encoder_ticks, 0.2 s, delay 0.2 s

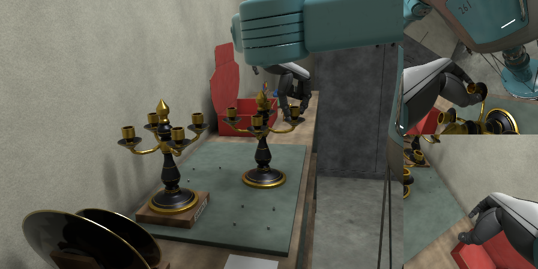R joints 126 75 -114 121 80 -57 31, 471 -302 263, 0 0 -100, 95 32 0, 28, tips 15 17 124, 15 76 125, 6 44 74. L joints 93 18 -89 96 120 -73 -65, 358 -18 201, 0 0 -100, 74 67 0, 14, tips 16 -26 124, 15 -67 125, 7 -44 63. Torso joints 317. Camera 288 810 408, 34 -89 -30, -94 -33 -8
3482,2902,746,3425,2963,1402,2400,28,15,17,124,15,76,125,6,44,74,3107,2251,1034,3135,3408,1218,1304,14,16,-26,124,15,-67,125,7,-44,63,317

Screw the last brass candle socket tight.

3482,2901,746,3425,2963,1401,2400,28,15,17,124,15,77,125,6,44,73,3207,2372,915,3377,3134,1536,1961,17,16,-25,124,15,-68,125,7,-44,65,317
